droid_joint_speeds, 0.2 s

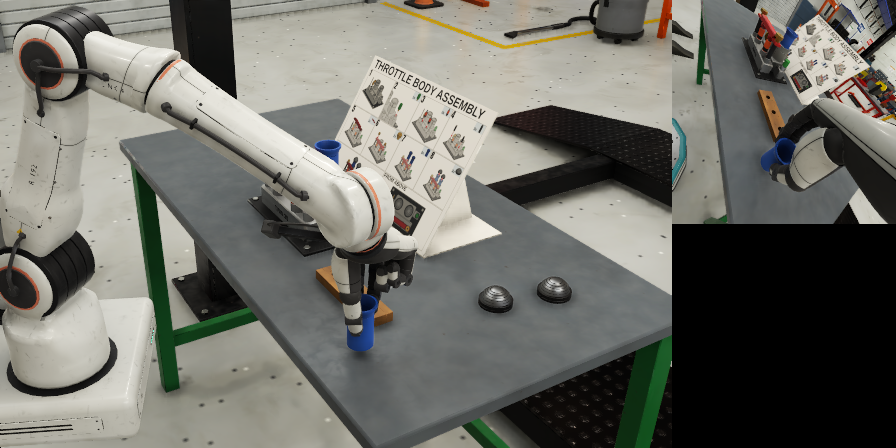R joints 25 11 106 17 85 -136, 535 -66 77, 2 3 -100, 35 94 3, 35, tips 21 37 177, 33 92 178, 9 93 178, -14 58 83, -30 57 75. Torso joints 360. Base. Camera 401 -1045 764, 9 87 -48, 99 -10 0

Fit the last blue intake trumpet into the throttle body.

[-0.08, -0.25, -0.20, -0.22, 0.38, 0.22, 0.85, 0.000, 0.000, 0.000, 0.000, 0.000, 0.000, 0.000, 0.000, 0.000, -0.001, 0.003, -0.008, -0.003, 0.005, -0.009, 0.000, 0.000, 0.000, 0.00]
